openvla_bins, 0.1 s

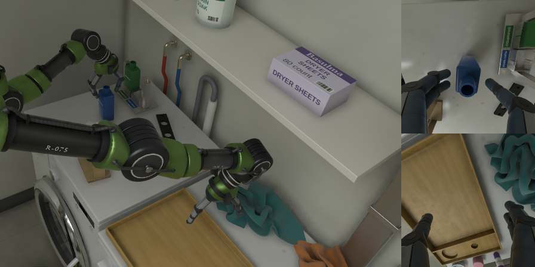R 40 233 1171, -16 73 67, 92 -14 36, 126, tips 0 -75 146, 12 74 147, -12 74 147. L -353 -161 1517, -15 73 67, 85 -25 47, 63, tips 0 40 145, 12 -40 146, -12 -40 146. Base. Camera 1086, 15 -73 -67

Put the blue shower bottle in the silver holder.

128 128 128 128 128 128 255 128 128 128 128 128 128 128 128 128 127 131 131 128 128 128 114 128 125 128 128 131 128 128 131 128 128 128 128
